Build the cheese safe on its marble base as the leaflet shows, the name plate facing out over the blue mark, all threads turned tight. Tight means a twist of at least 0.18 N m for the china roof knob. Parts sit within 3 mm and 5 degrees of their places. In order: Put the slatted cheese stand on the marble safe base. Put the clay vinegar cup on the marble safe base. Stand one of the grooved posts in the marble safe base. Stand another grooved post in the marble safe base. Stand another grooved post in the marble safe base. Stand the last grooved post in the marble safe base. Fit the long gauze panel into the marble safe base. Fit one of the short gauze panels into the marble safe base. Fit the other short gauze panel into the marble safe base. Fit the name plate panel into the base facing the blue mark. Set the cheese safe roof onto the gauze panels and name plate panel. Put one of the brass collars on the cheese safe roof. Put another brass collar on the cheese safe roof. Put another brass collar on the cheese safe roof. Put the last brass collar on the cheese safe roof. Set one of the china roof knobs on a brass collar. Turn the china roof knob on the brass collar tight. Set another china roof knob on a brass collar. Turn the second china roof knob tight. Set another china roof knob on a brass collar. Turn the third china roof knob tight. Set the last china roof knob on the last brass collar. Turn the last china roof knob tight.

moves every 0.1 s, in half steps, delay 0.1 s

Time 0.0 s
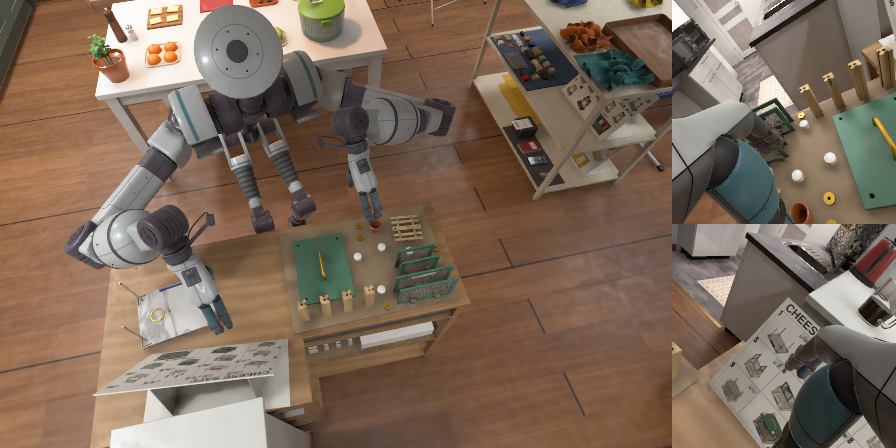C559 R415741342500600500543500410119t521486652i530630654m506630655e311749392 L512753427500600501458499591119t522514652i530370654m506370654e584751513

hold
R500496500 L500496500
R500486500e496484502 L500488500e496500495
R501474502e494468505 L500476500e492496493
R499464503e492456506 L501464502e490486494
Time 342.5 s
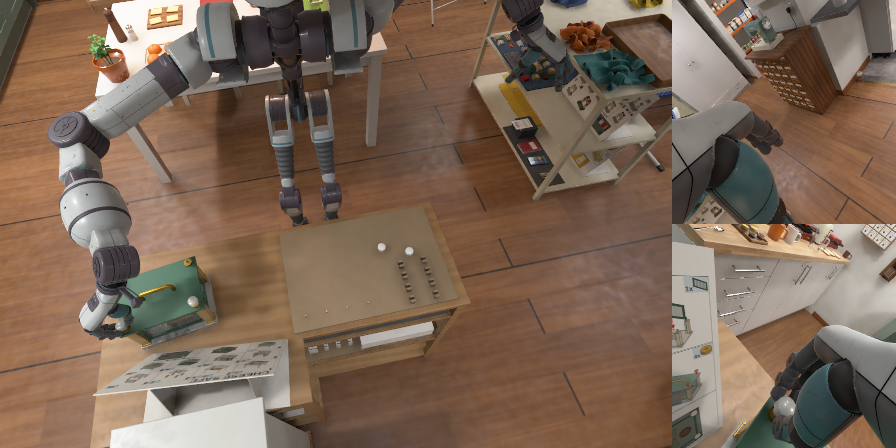C559 R344759333500600501416501446016t518538653i534573654m509577654e312699451 L648704495500600500404500528119t522514652i530370654m506370654e592645616

R496498502502506499500
R496498500502542499500
R497498499503578501500
R500498500503566501500t511527491e552508446
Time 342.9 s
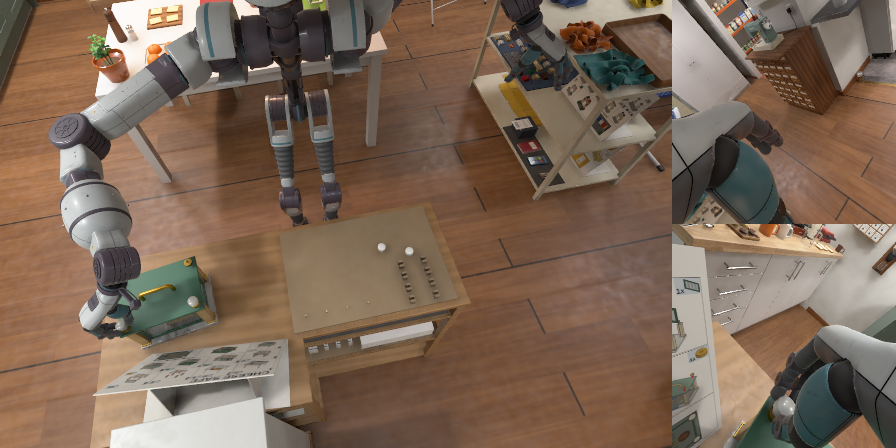C559 R344759333501600500410501456016t519538653i535573654m508577654e315699448 L647703496500600500404500528119t522514652i530370654m506370654e592645617

hold
hold
hold
R496498502502546499500t514526491i497489495
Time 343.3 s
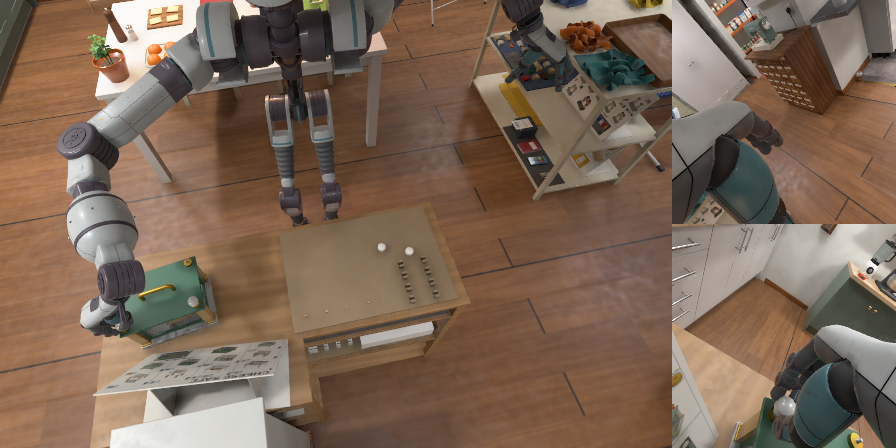C559 R344759333501600501401501483016t517539653i535573654m508577654e321701442 L648703495500600500404500528119t522514652i530370654m506370654e592645616

R496498502503584501500
R502498499503566501500
Rt515527491
hold
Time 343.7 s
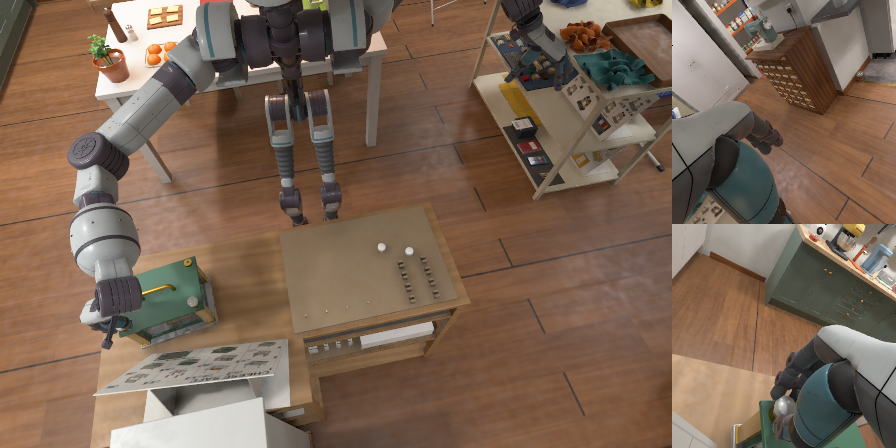C559 R343760333501600501402501521016t516539652i535573654m509578654e330703435 L648703495500600500404500528119t522514652i530370654m506370654e592645617

R499498503
R499498503500504500500t513520494i497491497m499489495
R501500502t505507499i499497499m500496499
Rt500499500i500501500m500501500
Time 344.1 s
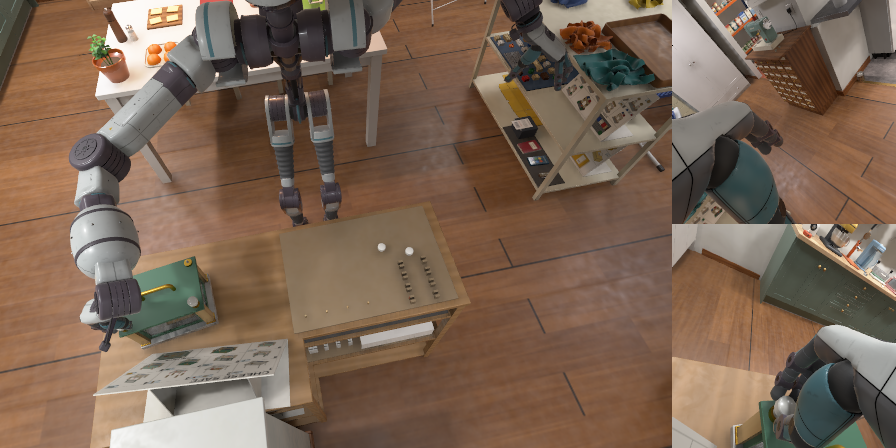C559 R343759333501600501403501523016t516539652i535573654m509578654e330703434 L647703496500600500404500528119t522514652i530370654m506370654e592645617

hold
R501494502i500501500m500501500e501490497
R500474500502500499500t501500500i500501500
R505448502502498499500t501498500i500503500m500503500e495470498
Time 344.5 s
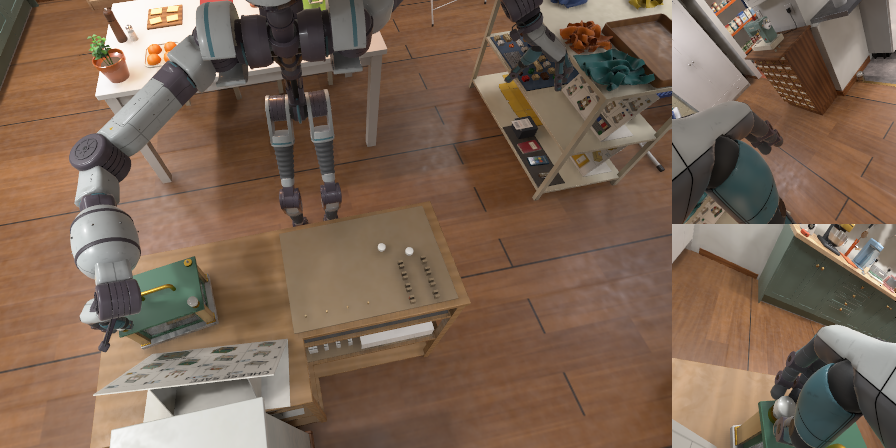C559 R343759333501600501403501524020t515537653i535575654m509580655e331703434 L647703496500600500404500528119t522514652i530370654m506370654e592645616

R528436513502488499500t502493500i500508500m500506500e484456503
R555438522502476499500t503491500i499512500m500509500e479446508
R588464535499464498500t504493501m500506500e477438511
R610492544499456498500m500502500e479446512
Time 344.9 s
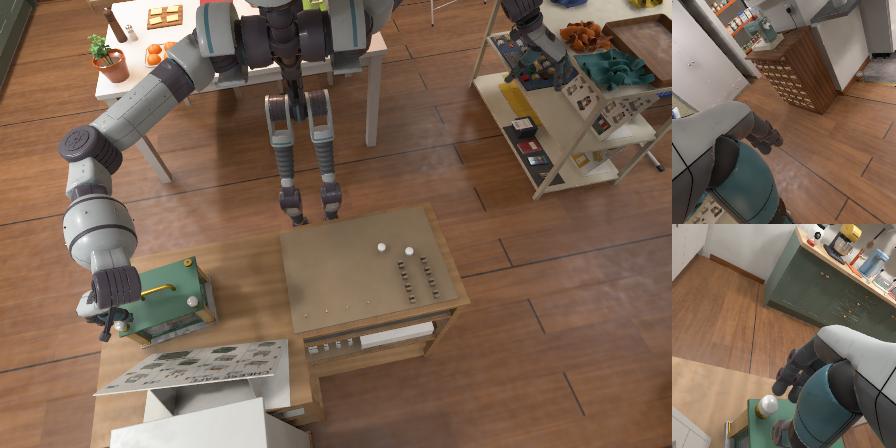C559 R349747335501600502401500515032t518531653i535583654m509586655e328694434 L647703496500600500404500528119t522514652i530370654m506370654e592645616

R620510551502452499500e488474508
R622510550504452498500t501500500e496494502
R624508549503452496500e502502499
R624510549501452497500e506504495
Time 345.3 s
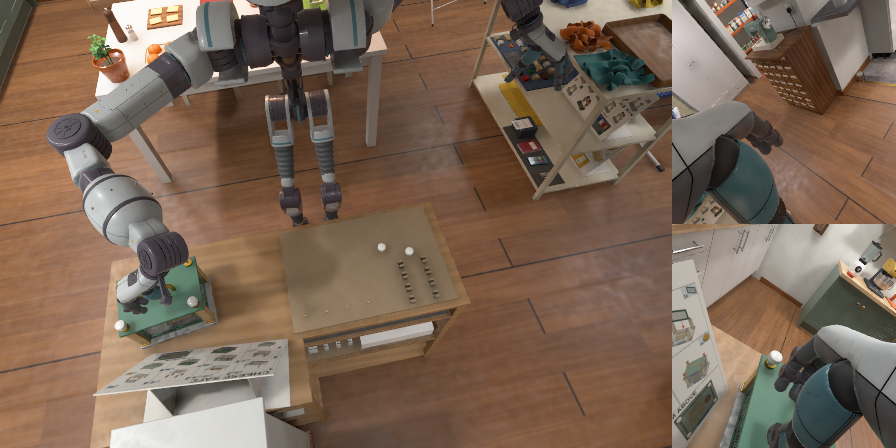C559 R374747345500600501402500481039t520528653i534588654m509588655e325687436 L648703496500600500404500528119t522514652i530370654m506370654e592645616

R624508549501450497500e513502489
R625514551501450497500e517506485
R623516547501452497500e521510483
R621524548501452497500e527510478
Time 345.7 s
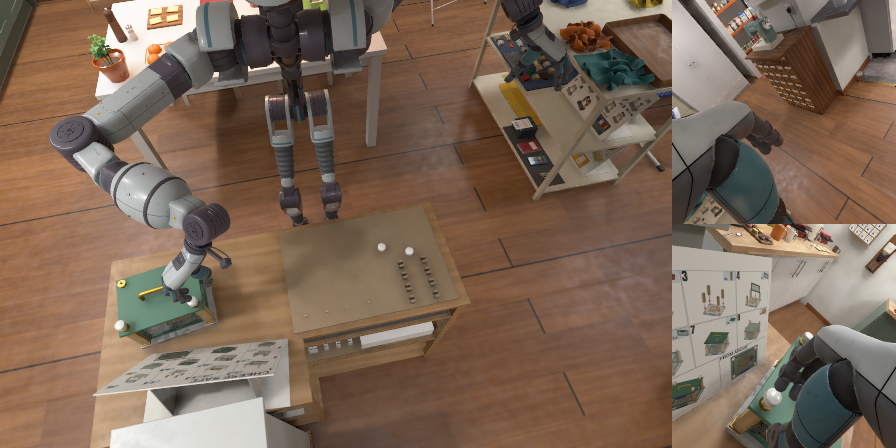C559 R400749356500600501415501448039t521528653i534588654m509588655e328688434 L647703496500600500404500528119t522514652i530370654m506370654e592645616

R620530546501454497500e533514475
R618536547501454497500e536518474
R618534547501452497500e541518474
R619536549501452497500e544520472
